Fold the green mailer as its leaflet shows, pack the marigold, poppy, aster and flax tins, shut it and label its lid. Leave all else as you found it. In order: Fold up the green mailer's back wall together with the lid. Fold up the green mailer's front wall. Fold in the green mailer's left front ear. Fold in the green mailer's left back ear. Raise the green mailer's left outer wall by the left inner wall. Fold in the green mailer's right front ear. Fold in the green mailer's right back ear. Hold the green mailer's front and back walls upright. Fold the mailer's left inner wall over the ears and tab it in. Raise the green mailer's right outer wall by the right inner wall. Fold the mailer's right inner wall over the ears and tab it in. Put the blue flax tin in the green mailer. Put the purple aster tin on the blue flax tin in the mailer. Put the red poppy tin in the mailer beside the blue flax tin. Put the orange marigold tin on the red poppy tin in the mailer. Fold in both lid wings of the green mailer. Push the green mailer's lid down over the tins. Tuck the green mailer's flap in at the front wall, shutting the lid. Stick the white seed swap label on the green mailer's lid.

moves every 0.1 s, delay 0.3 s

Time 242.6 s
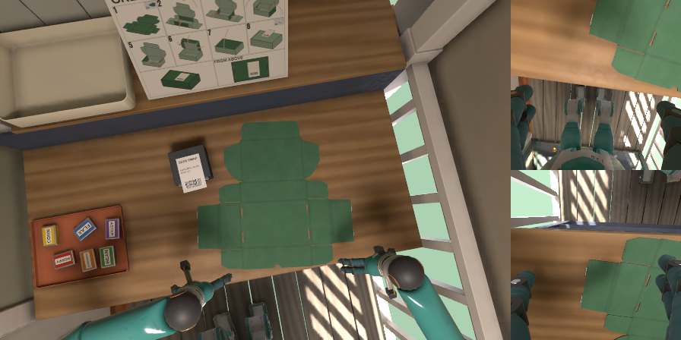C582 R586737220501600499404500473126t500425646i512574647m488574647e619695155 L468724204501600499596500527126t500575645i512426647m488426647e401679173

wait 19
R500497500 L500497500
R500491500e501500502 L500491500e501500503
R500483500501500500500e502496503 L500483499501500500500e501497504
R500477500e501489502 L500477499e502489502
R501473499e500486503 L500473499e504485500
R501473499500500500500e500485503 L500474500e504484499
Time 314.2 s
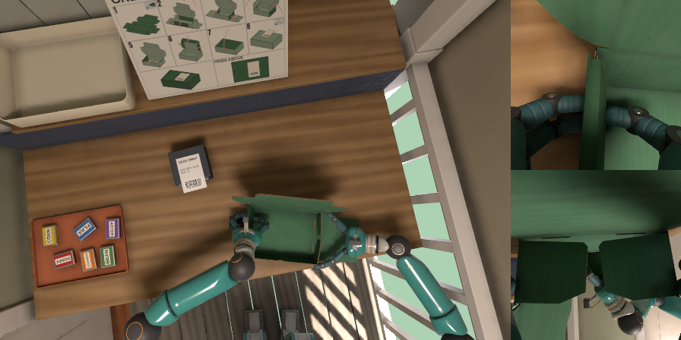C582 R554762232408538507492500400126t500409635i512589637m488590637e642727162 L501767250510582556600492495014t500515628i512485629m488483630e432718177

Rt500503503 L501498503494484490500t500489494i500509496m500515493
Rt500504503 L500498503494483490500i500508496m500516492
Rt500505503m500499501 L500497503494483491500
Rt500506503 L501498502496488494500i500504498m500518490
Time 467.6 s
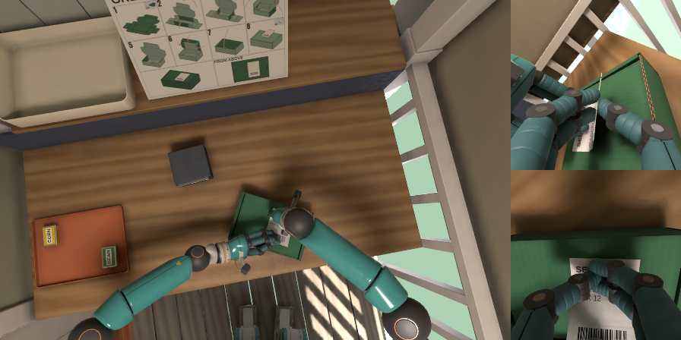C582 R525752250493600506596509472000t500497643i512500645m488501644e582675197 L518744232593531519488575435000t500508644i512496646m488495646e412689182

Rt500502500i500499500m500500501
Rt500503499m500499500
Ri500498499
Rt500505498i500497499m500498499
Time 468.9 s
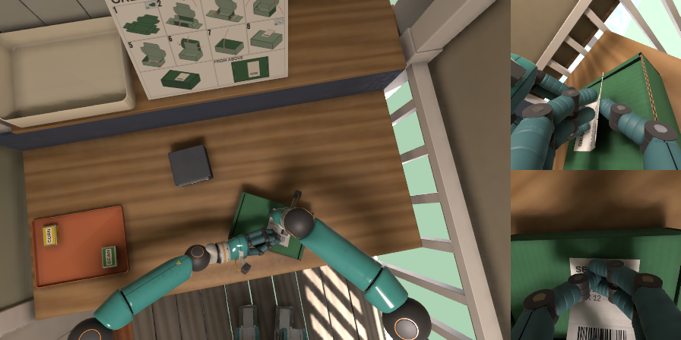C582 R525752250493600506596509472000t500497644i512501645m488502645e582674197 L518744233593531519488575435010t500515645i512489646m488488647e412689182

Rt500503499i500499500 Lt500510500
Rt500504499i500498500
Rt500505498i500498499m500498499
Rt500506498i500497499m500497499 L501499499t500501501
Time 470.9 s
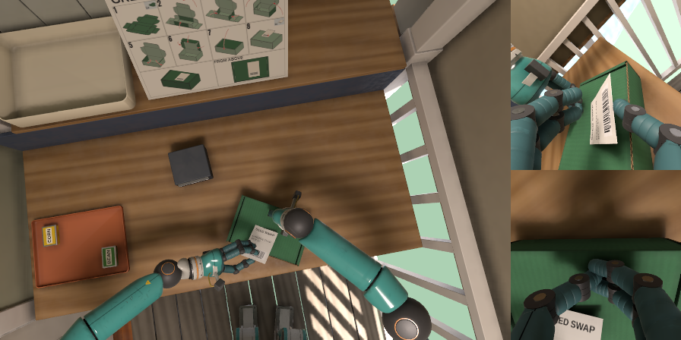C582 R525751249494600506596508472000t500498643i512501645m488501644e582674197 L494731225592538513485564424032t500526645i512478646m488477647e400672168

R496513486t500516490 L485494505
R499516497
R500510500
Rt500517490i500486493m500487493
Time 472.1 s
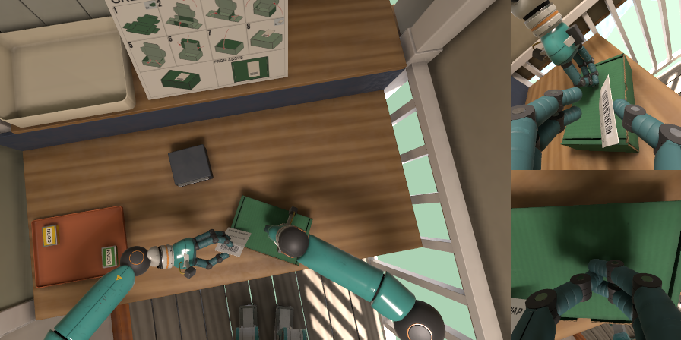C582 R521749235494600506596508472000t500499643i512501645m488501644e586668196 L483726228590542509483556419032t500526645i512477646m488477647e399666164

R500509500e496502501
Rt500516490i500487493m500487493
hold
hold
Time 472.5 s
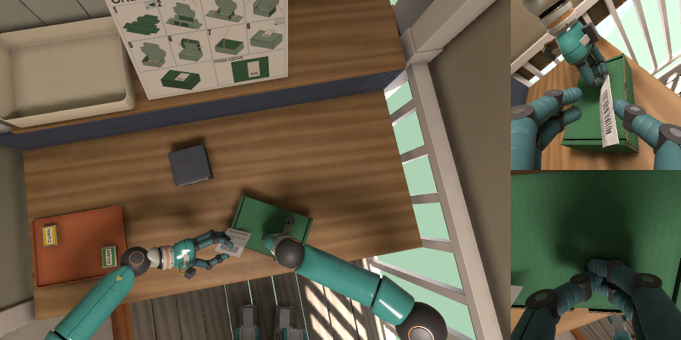C582 R520753232493600507596508472000t500499643i512500645m488501644e586668196 L483726228590542510483556419031t500526645i512477646m488477647e399666164

hold
Lt500501500
hold
R502496501 L501499501503500501500
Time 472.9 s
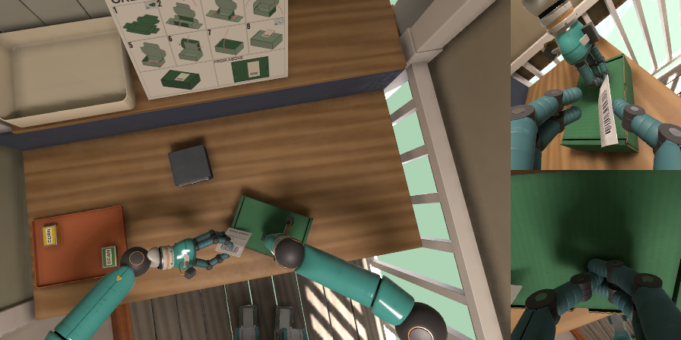C582 R520753232493600506596508472000t500499643i512500645m488501644e586668196 L483726228590542509483556419031t500525645i512477646m488477647e399666164

R503478501 L503497501508501502500
R512466503i500486493 L505495500512502503500
R527471505 L505494500514503504500
R539483507500501500500 L506495500514503504500
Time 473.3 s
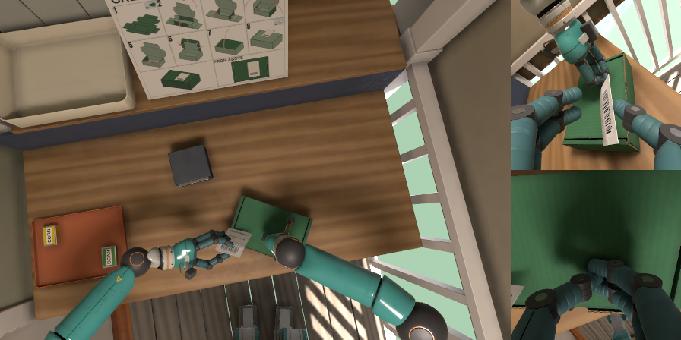C582 R521747233493600506596508472000t500499643i512500645m488501644e587666195 L484725228590543512481561423032t500526645i512477646m488477647e399666164

R543488508 L508496501514502504500
R543490509500501500500i500487493m500488494 L512498501513502503500
R543491508500502500500e528493489 L518500501511502502500
R534493506t500511494i500491495m500492496e521495491 L523504501509501501500
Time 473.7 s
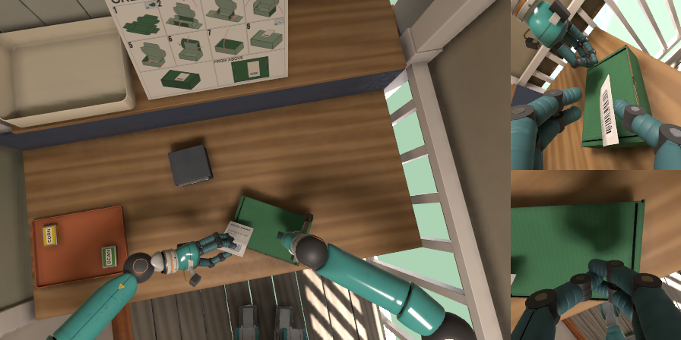C582 R538739236493600506595508471000t500499643i512500645m488501644e600661192 L487723229587545518474575439032t500526645i512477646m488477647e398665162

R516497503t500504498i500496498m500497499 L527506502506500500500e509504514
R503500501t500498500i500501500m500502501 L527508502504500499500e510505516
Rt500497501i500502501m500503501 L528507502503500499500
Rt500498500 L528509502503500499500t500499500
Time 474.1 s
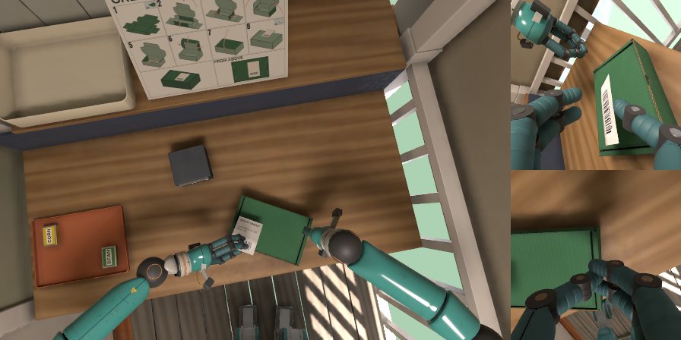C582 R549737238493600506595508469000t500498643i512501645m488502645e609659188 L496725229587544522472581448032t500526645i512477646m488477647e401666166

L528508502504500498500
Ri500501500 L528507502504500498500
L528507502503500499500
Rt500499500 L522505502503500499500
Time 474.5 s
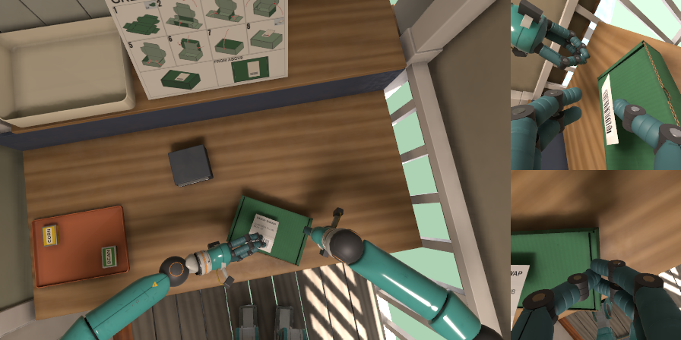C582 R549736238493600506595508469000t500496644i512503646m488503645e609659188 L508728230588541524474584452031t500526645i512477646m488477647e405671173

L510503501
hold
Rt500499500 Lt500501501
L500500500
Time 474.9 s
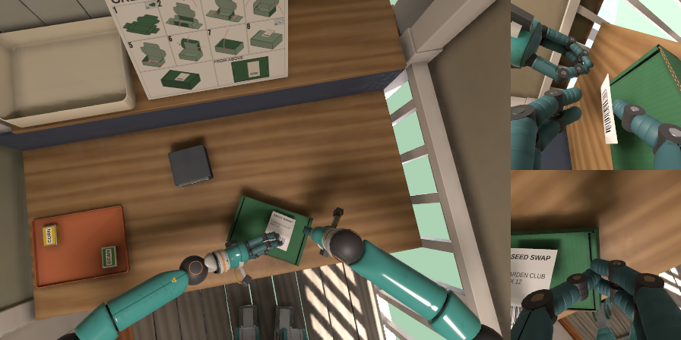C582 R549736238493600506595508469000t500496643i512503646m488503645e609659188 L517730231588539525475586456031t500525645i512477646m488477647e409676178

Lt500501500
Rt500499500i500502500
L500500499
Ri500502501
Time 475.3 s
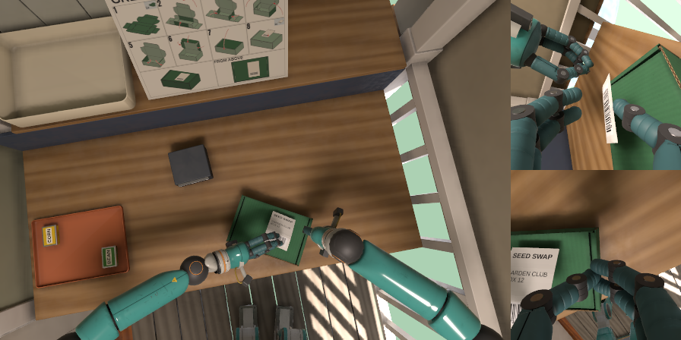C582 R549736238493600506595508469000t500495643i512502645m488504646e609659188 L517730231588539525475586456032t500526646i512477646m488477647e409676178

Lt500499500
Rt500498500
hold
Rt500499500
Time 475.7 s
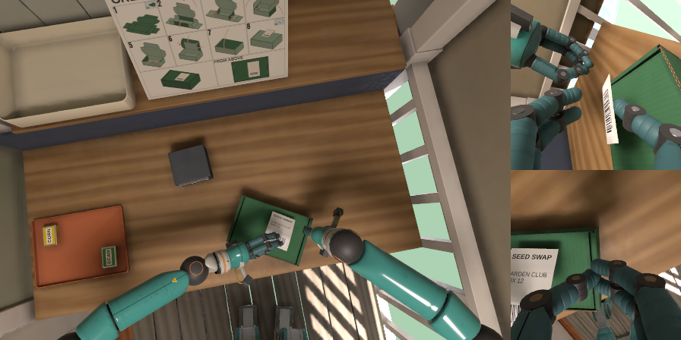C582 R549736238494600506595508469000t500495643i512504646m488504646e609659188 L517730231588539525475586456032t500526646i512477646m488477647e409676178

Rm500499500
Rt500505499i500497499m500496499
R497500501t500513494i500490495m500490495 L500502500500499500500
R484502506t500515492i500488494m500488494 L501509500499497500500
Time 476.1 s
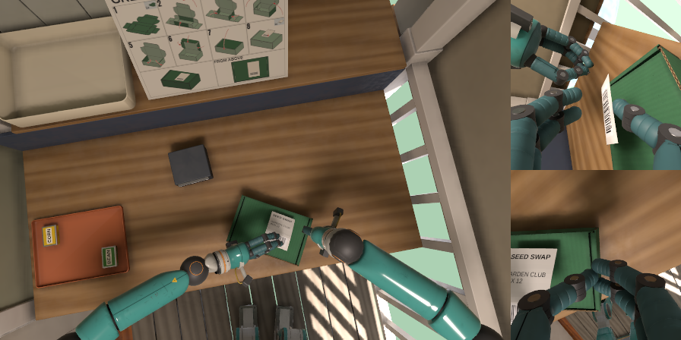C582 R549736238493600506595508469000t500494643i512504646m488504646e609659188 L517730231588539525475586456031t500526646i512477646m488477647e409676178

R471503512t500507496i500494497m500494497 L501517499497496501500
R464504515t500499500i500500501m500499500 L500520499493497502500
R463504515t500497502i500502501m500502501 L499518498489498503500t500500499
R464504514500500500500t500498501 L499515498486499504500
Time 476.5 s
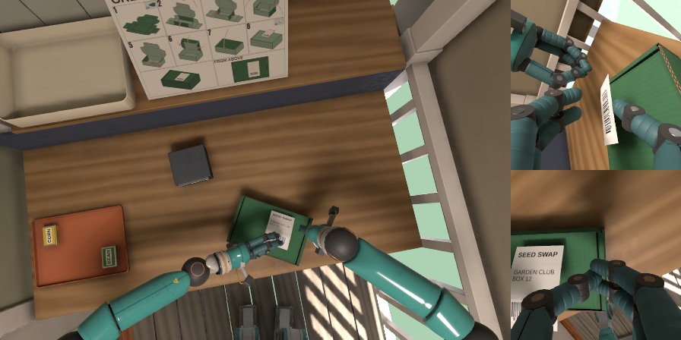C582 R540737241494600506595508469000t500497642i512502645m488502645e603661191 L518735231587541528476584452031t500526646i512477646m488477647e409678179

R467503513 L500514499484500505500
R480502508 L500514500483500505500t500501500
R493504502 L500512501484500505500
R499518497 L500507500490500503500
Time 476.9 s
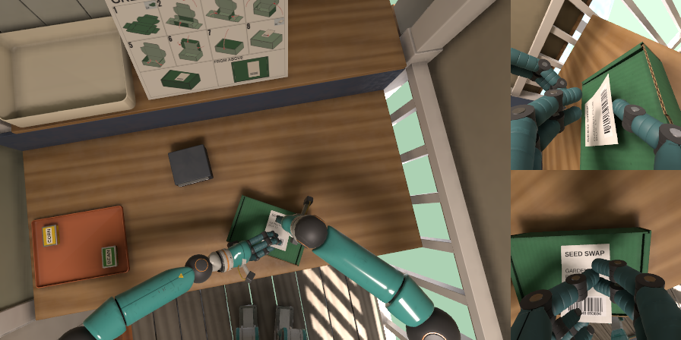C582 R525739247494600506595508469000t500495643i512504646m488504646e586665195 L517742230584551518472570435031t500526645i512477646m488477647e415672183

R498533493i500499500m500499500 L500502500
R498531494 L500501500500500501500
R499520498t500500501
R500515499 Lt500500501
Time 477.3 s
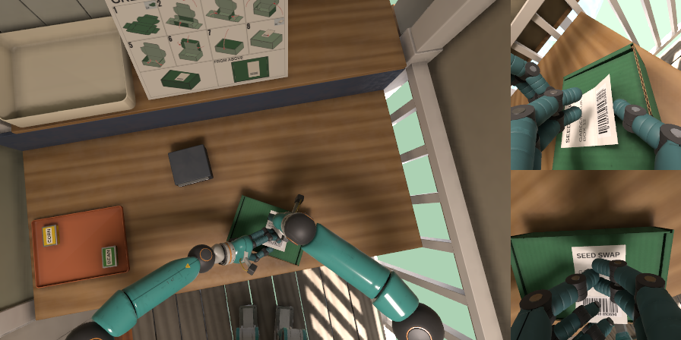C582 R524748245494600506595508469000t500495643i512504646m488504646e584669196 L517745230582555512470561426032t500526645i512477646m488477647e421668186

R500514499t500501500
R499513499
hold
Rt500501500
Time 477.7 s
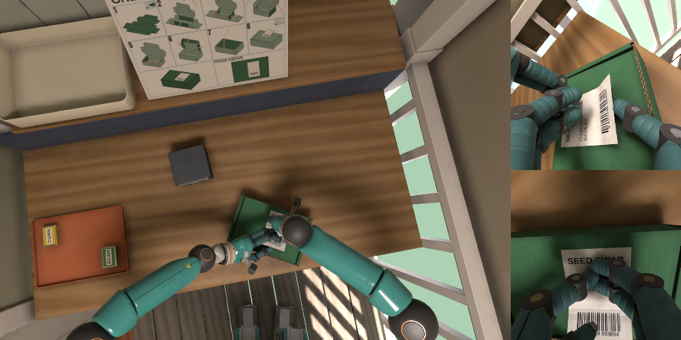C582 R524752245493600507595508469000t500494644i512502645m488502644e584672196 L517745230582556513469561427032t500526646i512477646m488477647e422667186

Lt500498500
Rt500508496i500495498m500496498
Rt500517491i500488494m500489495
Rt500520489i500485493m500486494 L499499502
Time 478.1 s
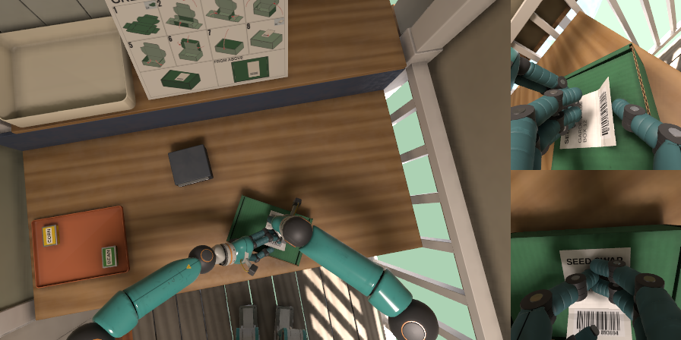C582 R524752245494600507595508469000t500495644i512502645m488502645e584672197 L517745230582556512469561427031t500525646i512477646m488477647e422667186

Rm500487494 L498499503
hold
hold
hold
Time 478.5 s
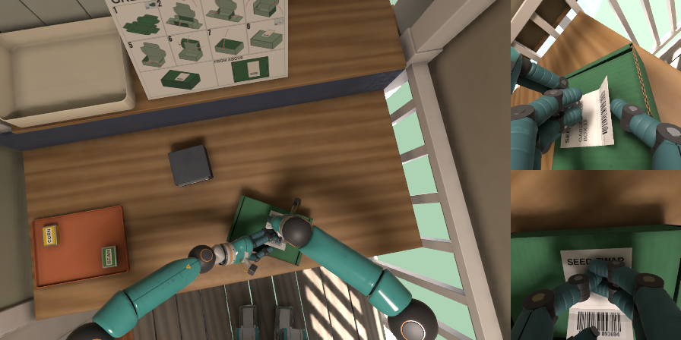C582 R524752245493600507595508469000t500498642i512501644m488501644e584673197 L517745230582556512469561427030t500524646i512477646m488477647e422667186

L499501500
L499501498
L499501498
L499501498
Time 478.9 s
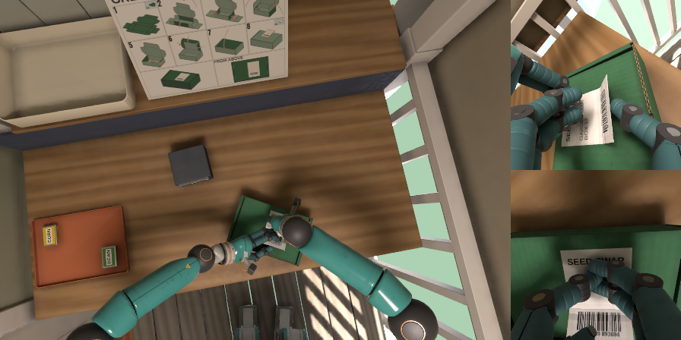C582 R524752245493600507595509469000t500498642i512501644m488501644e584673197 L517745230582556512469561427030t500524646i512477646m488477647e422667186

L498501498
L498500498
L499501498
L499501498
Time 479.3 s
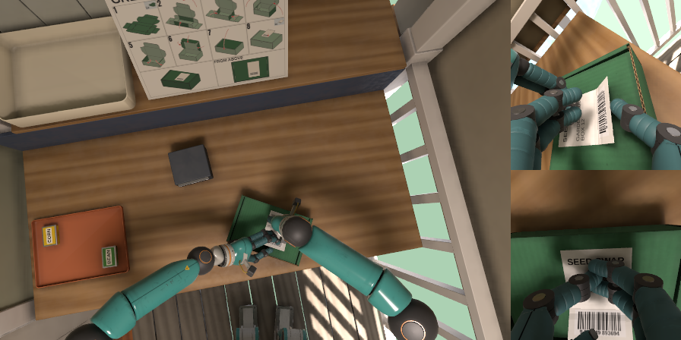C582 R524752245493600507595509469000t500498642i512501644m488501644e584673197 L516745228582556512469561427030t500524646i512477646m488477647e421667185

hold
hold
hold
hold
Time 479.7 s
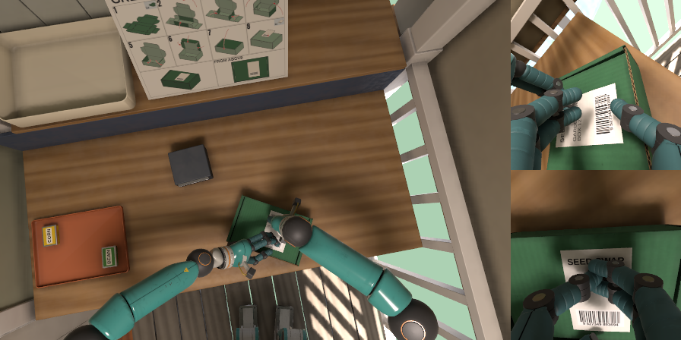C582 R524752245493600507595509469000t500498642i512500644m488501644e584673197 L516745227582556512469561427030t500524646i512477646m488477647e420667185

hold
L500501500
hold
L500501501
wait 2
L486485496t500504500i500496501m500496500
L471470492t500512500i500487501m500488500
L460468498t500514500i500485501m500485500
